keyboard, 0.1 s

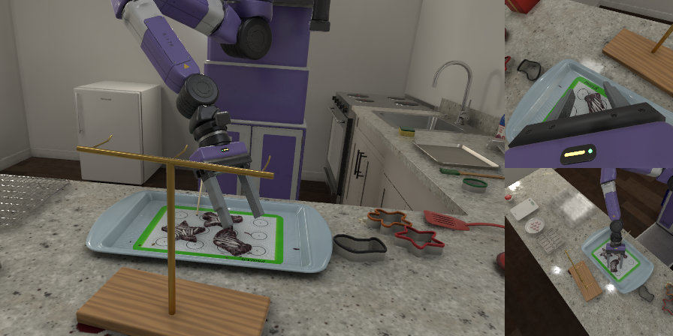R 1 320 640, 41 77 -49, -76 0 -65, 65. Camera 398, 2 33 94, 100 -6 0

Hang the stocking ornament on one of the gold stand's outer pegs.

> d1 f11 s1
